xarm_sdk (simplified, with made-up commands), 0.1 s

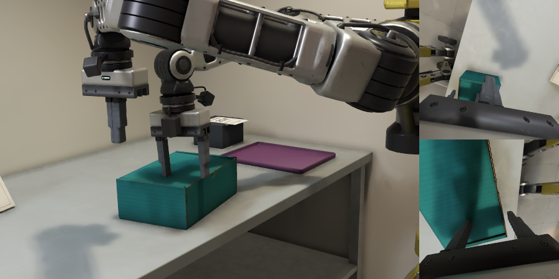R 442 102 99, -8 0 -100, -99 -7 8, 77. L 494 234 192, 0 0 -100, 100 7 0, 0. Base. Camera -148 971 406, 51 -83 -23, -86 -52 -3
right.set_servo_cartesian([442.1, 101.9, 98.8, 175.5, 0.4, -86.0])
right.set_gripper_position(595)
left.set_servo_cartesian([493.9, 233.7, 192.1, -180.0, -0.1, 94.0])
left.set_gripper_position(0)
base.move(0.0, 0.0, 0.0)

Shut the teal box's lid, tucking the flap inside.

right.set_servo_cartesian([446.2, 91.0, 114.9, 180.8, 0.1, -86.5])
right.set_gripper_position(286)
left.set_servo_cartesian([494.0, 234.0, 191.4, -179.9, -0.1, 94.1])
left.set_gripper_position(1)
base.move(0.1, 0.0, 0.0)
